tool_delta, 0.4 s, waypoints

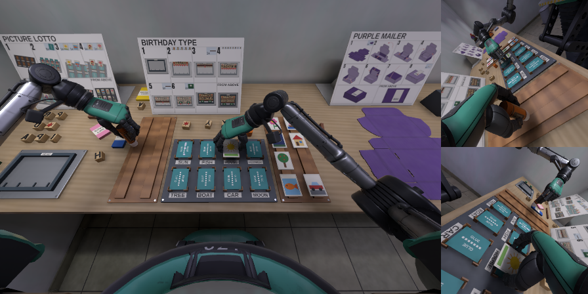R 37 437 300, -1 100 0, -100 -1 0, 52, tips 15 13 125, 24 80 125, 6 80 125, -10 42 58, -22 41 53. L -321 394 323, 0 100 0, -100 0 0, 18, tips 15 -31 124, 23 -65 125, 6 -63 125, -10 -43 55, -22 -42 50. Base. Head 0 48. Camera 493, 0 82 57, 100 0 0

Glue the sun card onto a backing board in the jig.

R487625501499499500485t500507500i500497500m500496499r500500500l501500500 L500499500500500500485t502474490i498514495m500512494r500500500l500500501 B500500500 E500500
